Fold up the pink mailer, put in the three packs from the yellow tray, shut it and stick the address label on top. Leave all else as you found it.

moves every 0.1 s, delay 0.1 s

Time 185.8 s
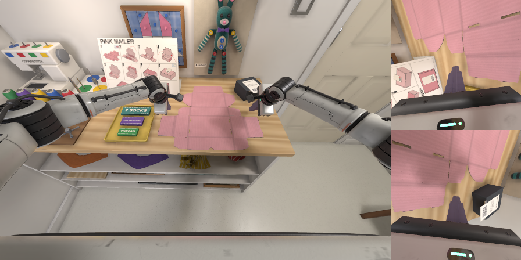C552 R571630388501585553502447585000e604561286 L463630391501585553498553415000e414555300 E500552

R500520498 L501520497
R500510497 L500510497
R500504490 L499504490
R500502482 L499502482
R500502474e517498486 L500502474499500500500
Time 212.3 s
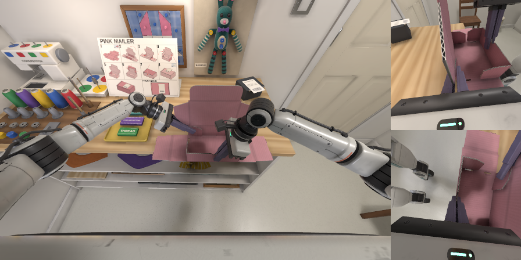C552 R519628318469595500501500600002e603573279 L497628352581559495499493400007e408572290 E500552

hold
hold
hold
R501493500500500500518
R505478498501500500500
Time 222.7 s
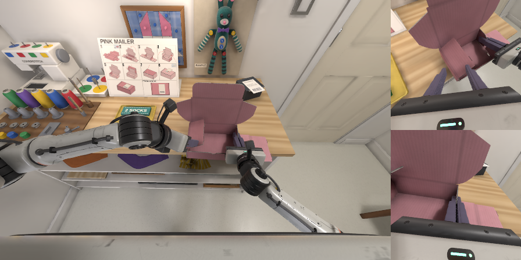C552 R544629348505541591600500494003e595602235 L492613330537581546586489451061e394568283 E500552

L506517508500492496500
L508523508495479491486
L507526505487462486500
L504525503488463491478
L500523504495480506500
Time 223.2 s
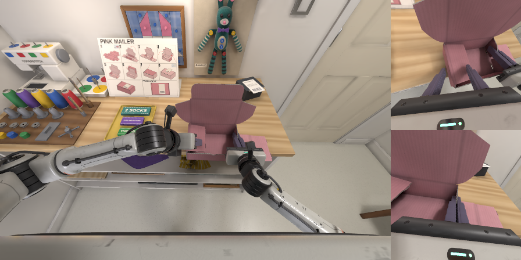C552 R543629348503540592600500497002e596601235 L495623332531581549595471489065e400578281 E500552

L497522506499494516474e531502516
L498523506500500518500e530498517
L500519505500501514497
L500510503500501507500
L500504501
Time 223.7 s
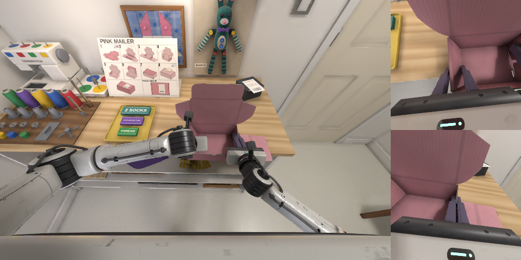C552 R543629347503541591600500497002e597601235 L494632335505586550600494501036e416581287 E500552

hold
hold
L495500505500502503490
L491498508500503505490
L495496507500502504490
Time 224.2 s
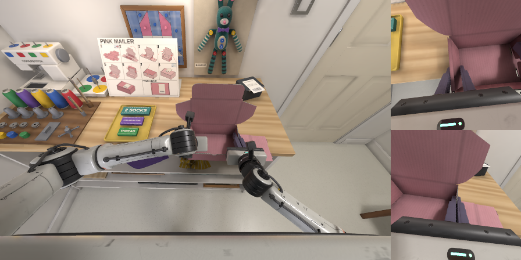C552 R543629347503540591600500497002e597601235 L492632336503586550600498498026e417580288 E500552

L496497503500500502474
L497497502
L500497502
hold
L502497501
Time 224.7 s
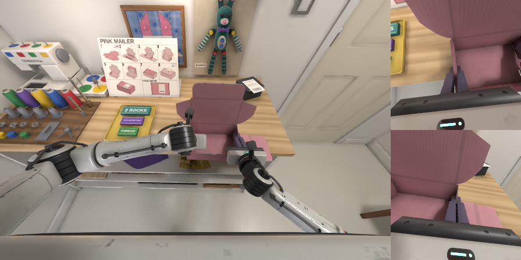C552 R544629348503541591600501497002e597601235 L491631337501587550600500497009e417579289 E500552

hold
hold
L500499502500500499509
L497500502
L497501501
L498503501
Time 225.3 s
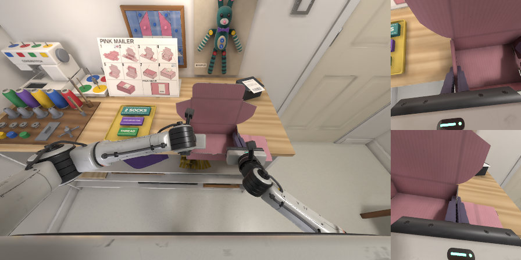C552 R543629347503541591600501497002e596601235 L490630337501587550600500497009e416579289 E500552

L499503501
L499504501
L499505501
L499506501500499501509
L499506501
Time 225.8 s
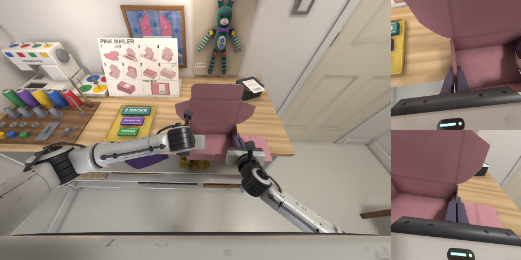C552 R543629348503540591600500496002e596601235 L490632337502586550600499497010e416580288 E500552

L499507500
L499507500
L499506500
L499504500
hold
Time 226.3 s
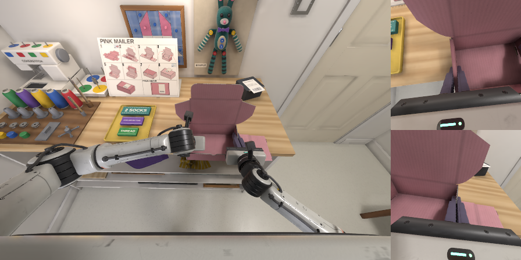C552 R543629347503540591600500497002e596601235 L490634337501586550600500498010e416580288 E500552

hold
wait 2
L500502500500500500510
L500502500500500500506
hold
hold
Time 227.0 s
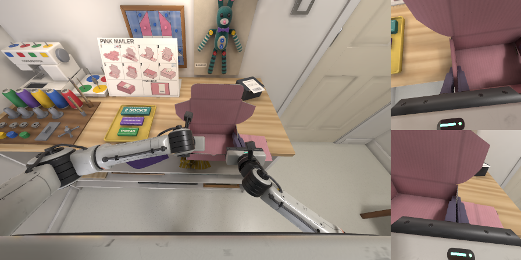C552 R543629347503540591600500497002e597601235 L490634337501586550600500498019e416581287 E500552

hold
hold
L501490500
L503472501
L504460503500501500500e504483514
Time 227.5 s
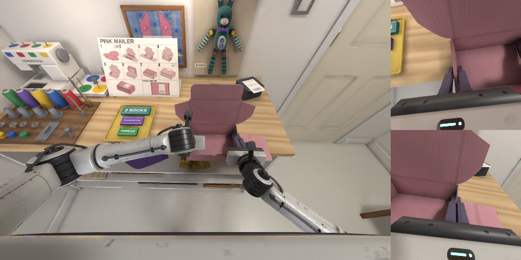C552 R543629347502540591600500498002e597601235 L490631337501586550600500498016e416580288 E500552

L502458505
L498467507
L493483509
L492498508
L495508504
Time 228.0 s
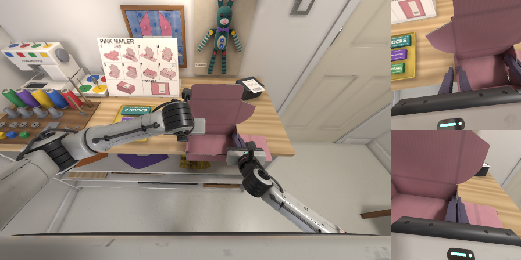C552 R543629347502540591600500498002e597601235 L489615340502586550600500497016e416573293 E500552

L499511501
L500510500
L500509500
hold
hold
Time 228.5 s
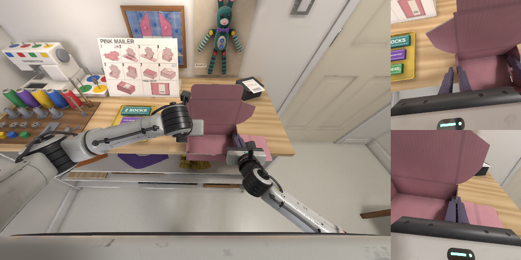C552 R543629348502541591600500497002e597601235 L489617341502586551600499497016e415574292 E500552

L499500499
L500493497
L505492495
L509498494
L506515494
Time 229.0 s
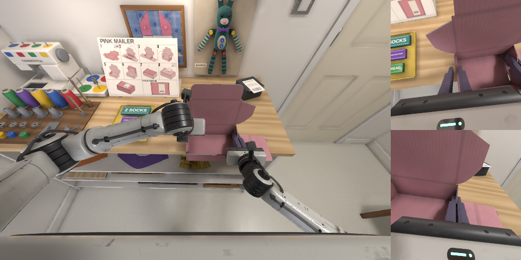C552 R543629347502540591600500498002e597601235 L490615339502586550600500497016e416573293 E500552

L501531494e499510493
L500538496e497511491
L500535499
L500522499
L500508500
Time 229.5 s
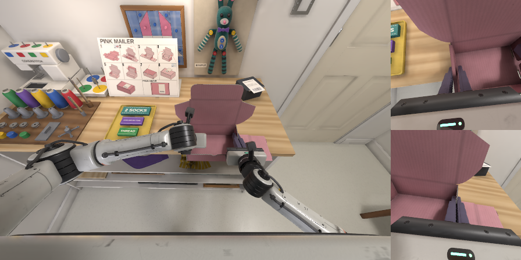C552 R543629347502540591600500498002e597601235 L491632337501586550600500497016e417579289 E500552

hold
L500500500499500500484
hold
L500499500500500500500
hold
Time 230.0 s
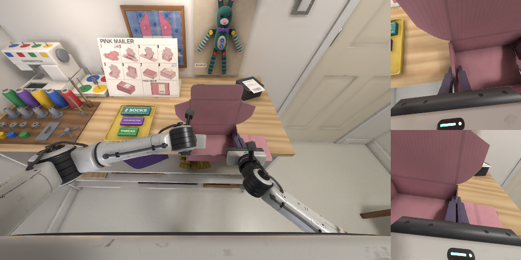C552 R543629347502540591600500498002e597601235 L491632337502587550600500497016e417579289 E500552

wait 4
R500500500
hold
hold
hold
R500500500
hold
hold
hold
R500500500500500500517
hold
hold
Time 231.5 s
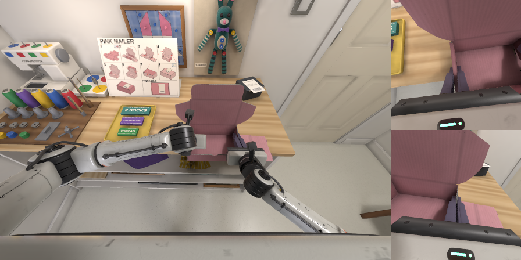C552 R543629347502540591600500498002e598601235 L491632337501587550600500498009e417579289 E500552

hold
R500496499500500500506
R500481494
R505469489499499499489
R519471486494496496500
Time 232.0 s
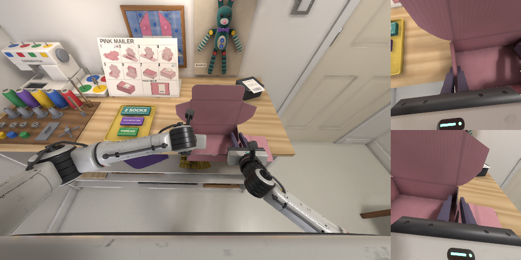C552 R543625346502540591600500498025e598600234 L491632337502587550600500497009e416579289 E500552

R534481483489492492474e551458506
R546495481484488490500
R553508478482485489500
R555519476483484490500
R554526474484484492500
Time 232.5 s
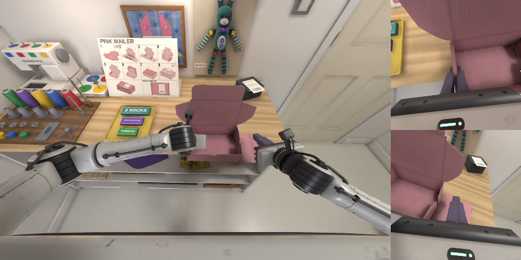C552 R565620335492562578597486521000e630563234 L491632337502587550600500497009e416579289 E500552

R555528474484484493500
R551528477487487494500
R528528486497494495500
R504530494506499496500
R492530498510502497500e494546487
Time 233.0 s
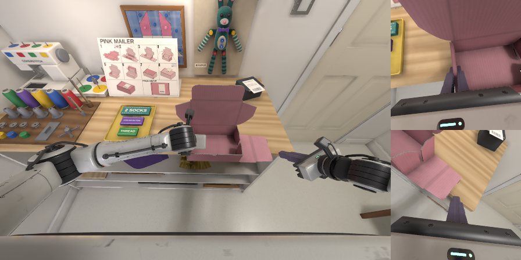C552 R588633324485577562588482544000e636539233 L491632337502587550600500497009e416579289 E500552

R483522499510502497500e489553481
R476513499508502497500
R475499500505501499500
R481487500501500502500
R484476500497499505500
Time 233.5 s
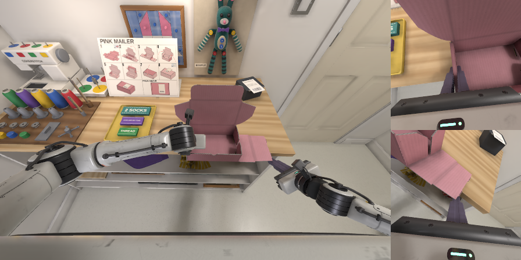C552 R580643323491567573588471537000e631561226 L490632338500587550600501498009e416579289 E500552

R488471500495498507500
R488470500491496509500
R490471500487496509500
R488470501487496508500
R484469501487496508500
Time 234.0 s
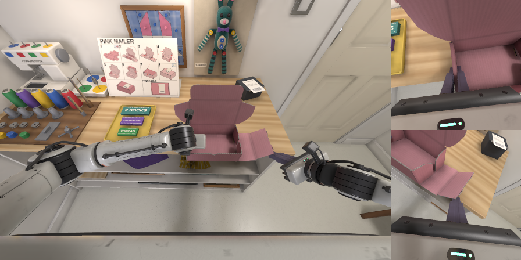C552 R575629323481575564589487543000e635545232 L490632337500587550600500498009e417579289 E500552

R480469502487495508500
R470470503489495508500
R460470503491496508500
R456477502494501508500
R455485503497507507500
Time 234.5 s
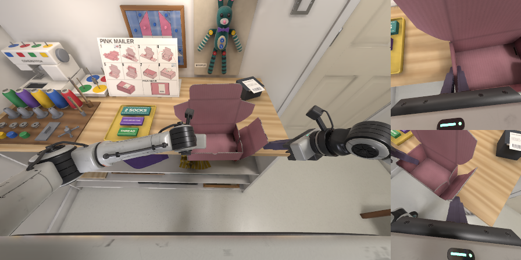C552 R561613324465583544586509550000e633551238 L491632337501587549600499498009e417579289 E500552

R461493503501507505500
R469496503505504502514
R481498502505502497500
R492499502503501493540
R498507511501498496540
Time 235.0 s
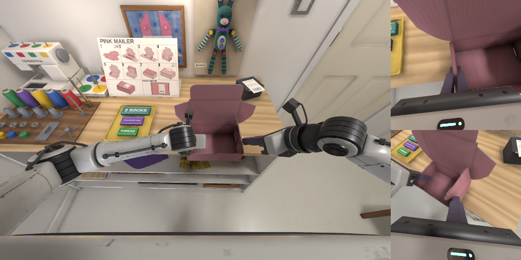C552 R543609326466580549590512542000e625570248 L491632337502587550600499498009e416579289 E500552

R499516519500495502539
R501514516500495503500
R500506507500498501500
R501502502
R500502501500501500504
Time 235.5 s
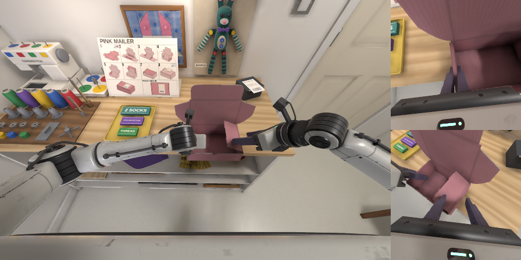C552 R542613331464580548588511547061e622572251 L491632337501587550600500498009e417579289 E500552

R497511503499504503500
R492520505498510506486
R492524505492527511500
R494524502486541514478
R498523503490531504500
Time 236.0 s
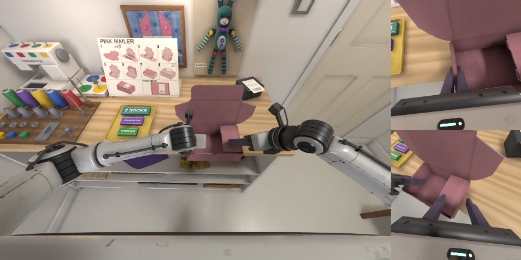C552 R540620333467580550594522528065e618579250 L491632337501587550600500498009e417579289 E500552

R502521505496512490471
R504521506499503483500
R502522505499500483500
R501515504500499488500
hold
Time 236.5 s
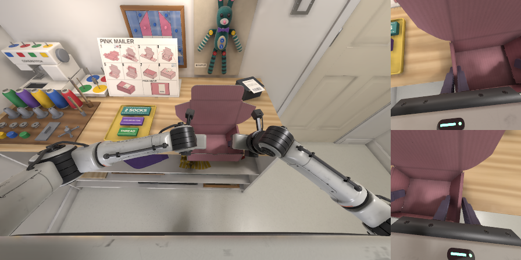C552 R540631335493586550600509498036e603590258 L491632337501587550600500498009e417579289 E500552

hold
R501500500499500500497
hold
R501500500500500500500
hold
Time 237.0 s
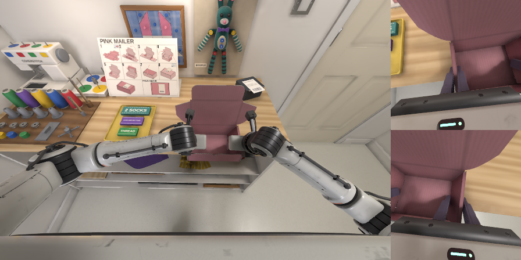C552 R540632336497587550600505498036e602591259 L491632337501587550600500498009e417579289 E500552

R500500500500500500490
R504499501500500498490
R509498500500500496490 L501500500
R510497500500500495490
R507496500500500497490
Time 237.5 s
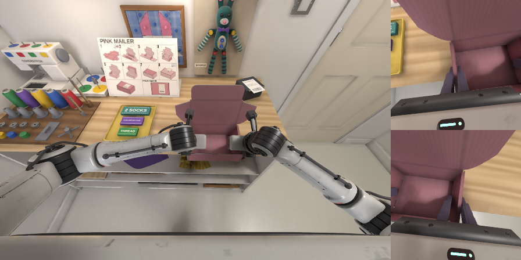C552 R542632336498587550600503498025e602590259 L492632337502587550600499498009e417579289 E500552

R504496500500500498490
R503496500500500498490
R502498501501500499491
R502499501501500499493
R501499500500500499494
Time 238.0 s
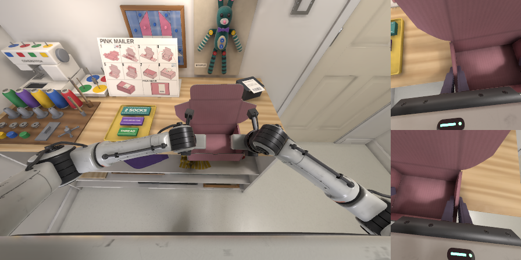C552 R543630336500587550600501498011e603590260 L491632337503587550600499497009e416579288 E500552

R501499500500500499495
R500499500500500500497
R501500500
hold
R502501500
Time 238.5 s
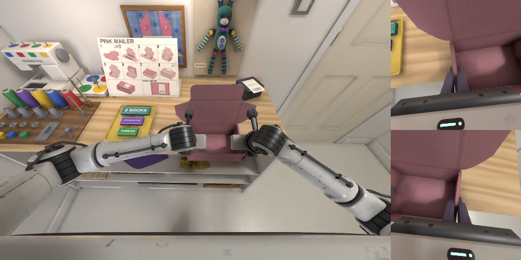C552 R544630335501587550600500498009e602590260 L491632337502587550600499497009e416579289 E500552

R502503500
R502504500
R502504500
R502504500
R502504500
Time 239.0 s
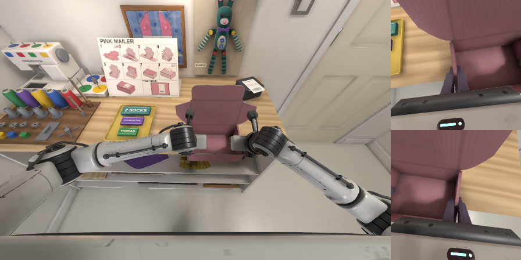C552 R544632335500587550600501498009e603590259 L491632337501587550600500497009e417579289 E500552

R502505500
R502507500
R502508500
R501509500
R501509500
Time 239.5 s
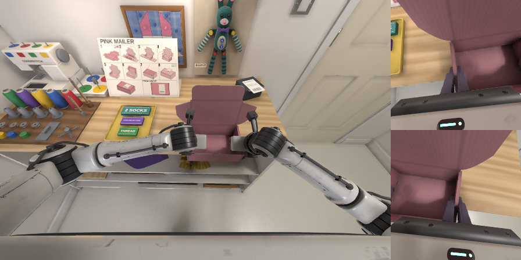C552 R544632336500586550600500498009e603590259 L491632337501587550600500498009e417580289 E500552

hold
hold
R502503509499500500495 L499498510
R502499520 L499497521
R502497534 L500498535
R503498542 L500499544
